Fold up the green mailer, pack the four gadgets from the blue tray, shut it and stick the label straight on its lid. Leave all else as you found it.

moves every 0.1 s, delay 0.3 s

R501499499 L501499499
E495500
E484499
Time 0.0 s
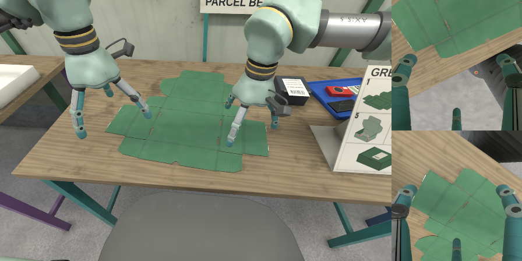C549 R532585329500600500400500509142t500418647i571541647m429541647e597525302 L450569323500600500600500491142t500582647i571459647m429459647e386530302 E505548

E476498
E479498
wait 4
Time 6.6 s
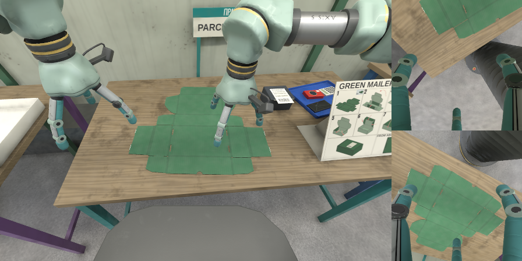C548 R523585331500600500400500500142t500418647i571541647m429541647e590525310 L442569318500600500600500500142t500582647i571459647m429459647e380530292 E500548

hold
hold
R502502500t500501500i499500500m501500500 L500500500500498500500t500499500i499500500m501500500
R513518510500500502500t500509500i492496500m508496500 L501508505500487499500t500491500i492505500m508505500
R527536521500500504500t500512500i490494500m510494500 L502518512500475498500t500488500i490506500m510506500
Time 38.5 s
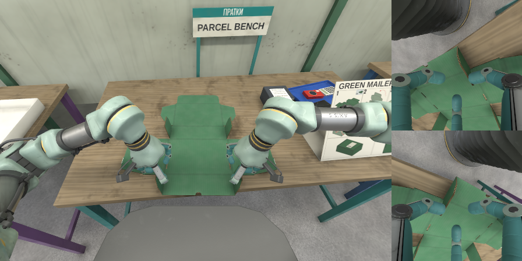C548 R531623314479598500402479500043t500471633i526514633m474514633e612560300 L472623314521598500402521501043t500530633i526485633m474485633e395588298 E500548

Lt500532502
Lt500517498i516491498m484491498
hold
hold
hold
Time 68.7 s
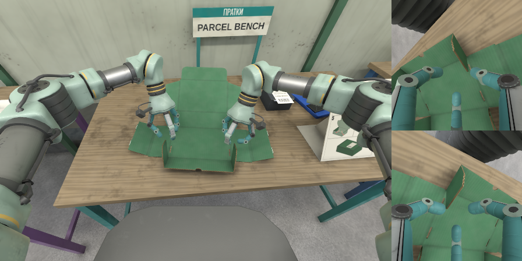C548 R532624345476591467403480514043t500471633i526514633m474514633e592557313 L474620351518591464402519499055t500536646i531482647m470482647e419560318 E500548

hold
R510497505504501500500 L487493516507499498500
R520496511508501501500 L474489533515499496500
R530497519513502502500 L463493550522498494500
R533499524515502502500 L460502555525498494500
R533504530517502502500 L467513552523499494500
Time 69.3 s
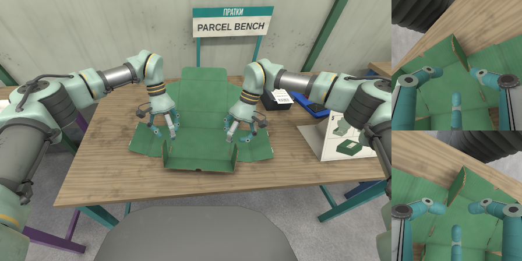C548 R533623346477591467403480514043t500471633i526514633m474514633e593556313 L474620352519592465402520499055t500536646i531482647m470482647e418560318 E500548

R531509534517502502500 L475521547521499496500
R526513536517501502500 L487526540517500497500
R520516536516501501500 L495529535515500498500
R514520537515500501500 L503529529512500499500
R508522538515500500500 L507528524510500499500
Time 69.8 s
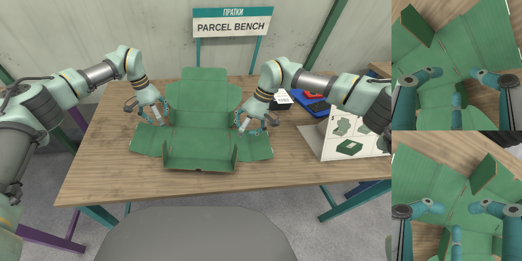C548 R545624356474595485404476512043t500471633i526514633m474514633e601556308 L462621372526596492404527504055t500536646i531482647m470482647e411561315 E500548

R502525537514500500500 L511524518508501499500
R497526535513499499500 L510521513506501500500
R493525530510499499500 L508513507
R491522525508499499500 L504508503
R493519516 L502507500
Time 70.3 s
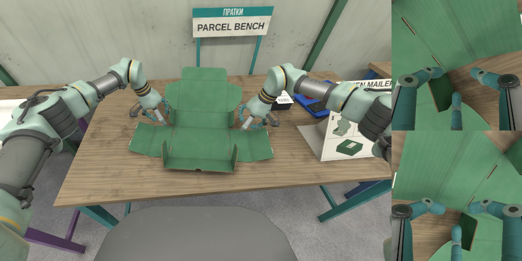C548 R550631370472596502404472508043t500471633i526514633m474514633e601562308 L462631383528596506404528508055t500536646i531482647m470482647e416568316 E500548

R495518507 L500510499
R498516501 L500513497
R499513497 L500512496
R499508495 L500508494
R499505492 L499504492
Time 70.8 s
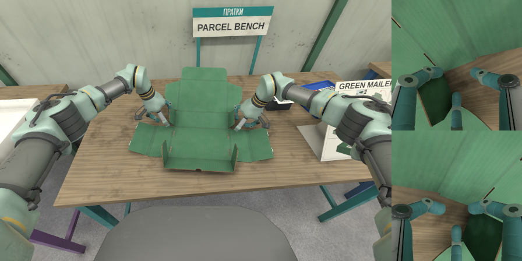C548 R548641381473595513404473504043t500471633i526514633m474514633e594568311 L464637387528595510404527510055t500536646i531482647m470482647e419571316 E500548

R498501489501499500500 L497501488501499500500
R496499486 L495500483
R494499483500498500500 L494500477500498500500
R493499481500498500500 L492499473500498499500t500501501
R491499479500498500500 L492499470500497499500
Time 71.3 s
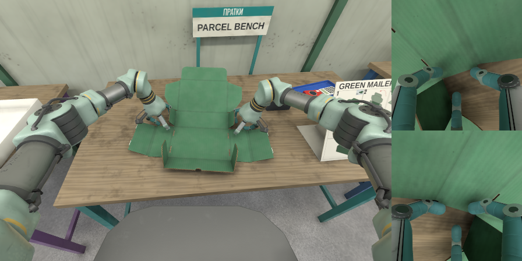C548 R548645380473595513404473504043t500471633i526514633m474514633e594571310 L464641385528595510404527510055t500535646i531482647m470482647e418573315 E500548

R491499477500498500500 L491499469
R491499477500497500500 L491500469499497500500
R491499477 L491500470499497500500
R492499480500497500500 L492500472t500502501
R493499483t500499501 L493499476
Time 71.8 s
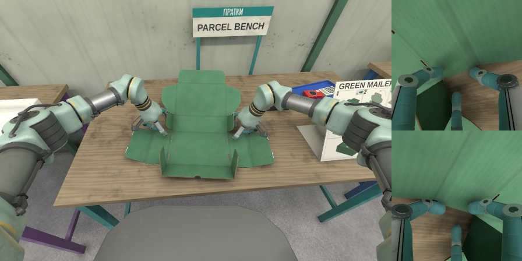C548 R546645373473595513404473501043t500471632i526514633m474514633e598570308 L461641376528595511404527508054t500534646i531482647m470482647e406575310 E500548

R495494489 L495495484t500503501
R497489495 L498489492
R499483499t500499500 L499484498500499500500t500503500
R501480500500500501500t500500499 L500480501t500500499
R505477495501500505500 L497479501501502500500
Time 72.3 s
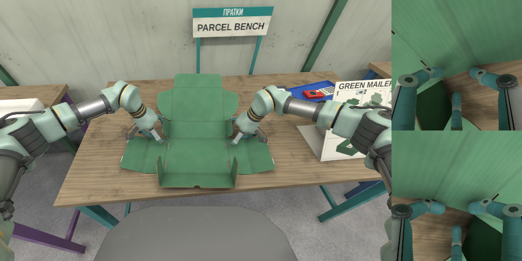C548 R543645367473596512404473498043t500470633i526514633m474514633e601570306 L458641367527595512404527505054t500535647i531482647m470482647e398575306 E500548

R508474491502499510500 L494477501501505501500t500499500
R509468490503500517500 L490473502503509503500t500499500
R507463491504500522500 L488468501504514505500
R502460497503502525500 L489462498505521508500
R496459503503502527500 L492458494506528510500
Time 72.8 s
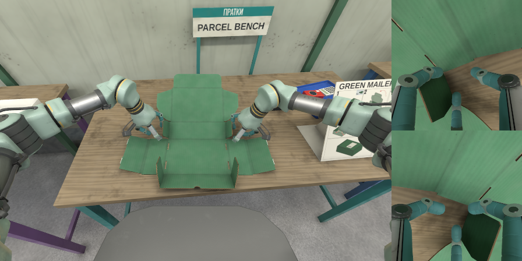C548 R543639366471595513404471498043t500470632i526514633m474514633e605567304 L458636367527595512404527505055t500536647i531482647m470482647e396572305 E500548

R488462511502503527500 L499461488506532511500
R482465517501504527500 L506468483506535512500
R476471522500505527500 L514478478505536512500
R472476525500505526500 L520486475504537512500
R470483527500504525500 L528495471503539512500
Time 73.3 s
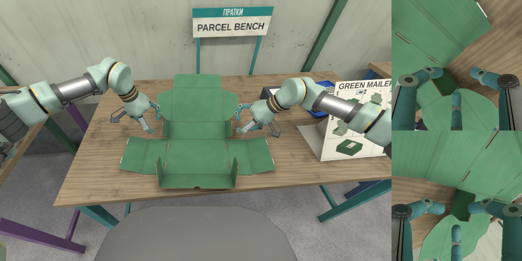C548 R543624365443580517418442497043t500470632i526514633m474514633e615570296 L454621366521597511407516533055t500536647i531482647m470482647e394561307 E500548

R469489528500504524500 L534502469502540511500
R468496528500504522500 L537510468501539510500
R468502527499504520500 L539516470500537509500
R475504519500503515500 L538522473499534508500
L538526475498532507500
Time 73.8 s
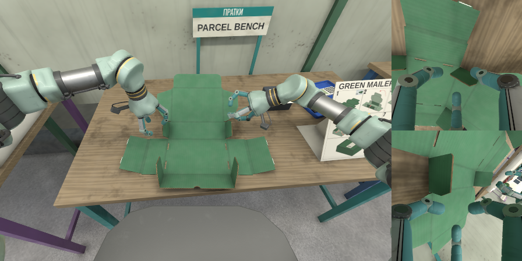C548 R532614375420557521442418501043t500470632i526514633m474514633e609578298 L461616357511599509433501574055t500536647i531482647m470482647e398553310 E500548

L537530479497529505500
L536533481497527504500
R499498498500500500500 L535536486497525502500
L533537489497522501500
R499499499 L524528493498516500500
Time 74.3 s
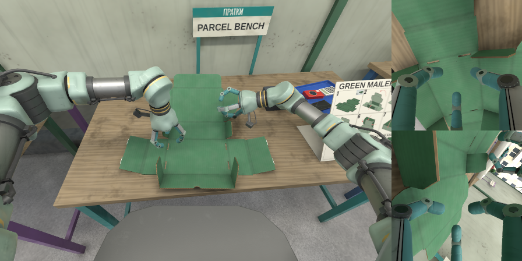C548 R523615382412541523459409503043t500470632i526514633m474514633e599586302 L476625347503600504473497596055t500536647i531482647m470482647e410554315 E500548

L513517495
hold
hold
hold
hold
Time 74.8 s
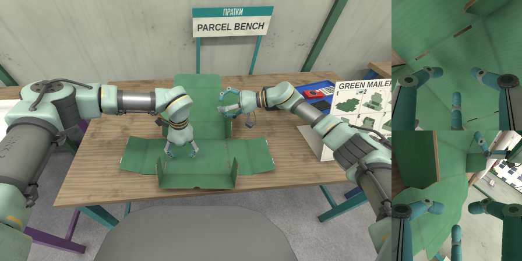C548 R523615383412541523459409503043t500470632i526514633m474514633e599586302 L487637343502600500500500600055t500536647i531482647m470482647e422561319 E500548

L501507499
L503515499
R499500496 L503519499
R499502493 L502517499
R499504490 L501514499
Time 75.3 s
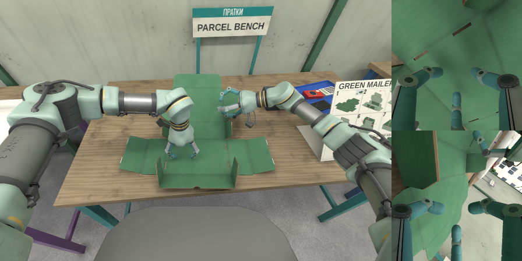C548 R523615383412541523459409503043t500470632i526514633m474514633e599586302 L487638343502600500501500600055t500536647i531482647m470482647e422561319 E500548

R499504488501499500500 L500513499
R499502487501497500500
R499499485502494499500 Lm499500500
R499496483504491499500
R499495481506489498500 Li499501502
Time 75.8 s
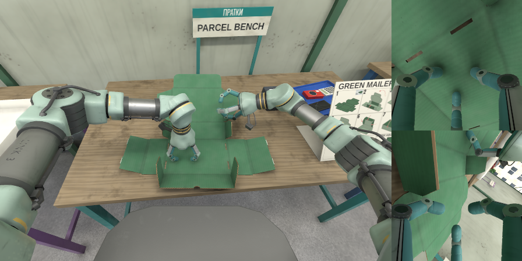C548 R523616381412541523459409503043t500470632i526514633m474514633e600587301 L488643344502600500500500600055t500536647i532482646m470482646e424565319 E500548

R499494479508487499500 L499512498t500498500i498502501m502502500
R499494478509487499500 Lt500495499i494504500m507505499
R500495477510486499500 Lt500494499i492505499m508506498
R500496476510486499500t500500501
R500497475511486499500 Li493505500
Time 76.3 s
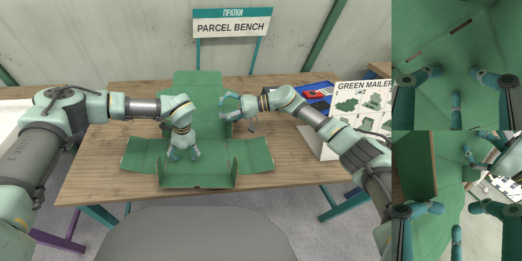C548 R523616375410541516458410493043t500470632i526514633m474514633e602587300 L488643344501600500500500600055t500535646i532481645m470482646e424565320 E500548

R500497474511486499500 Lt500498500i496504501m499499501
R500498473511488499500 Lt500500501i499502501m497498501
R500499473512490499500 Lt500501501i500501502m496497502
R500502472513491500500 Li502500502m495497502
R501504472515492500500 Lt500502501m495497502
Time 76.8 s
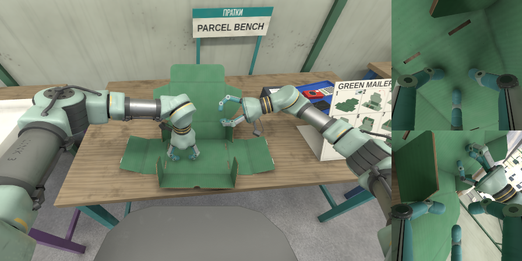C548 R523614366409541506459412475043t500470633i526514633m474514633e605586298 L488643344501600501500499600044t500532645i528483644m477487644e424565320 E500548

R501506471517492500500 Lm494497502
R501508471518492500500 Lt500502501i503499502
R501510471519491500500t500500499 Lm494496502
R501511472518492500500 Lt500502501
R501511479513494500500
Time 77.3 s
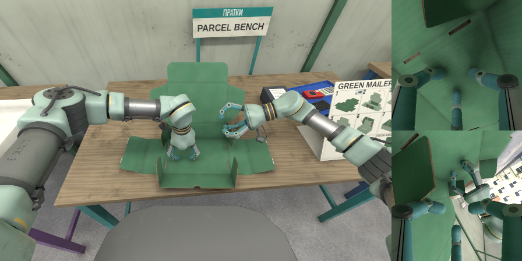C548 R523615355409541501463420453043t500471633i526514633m474514633e611588292 L488643344501600502500498600045t500532645i527484644m476487644e424565320 E500548

R500510487t500499500
R499509493
R498508497
R498509498t500498501
R498510499t500496502
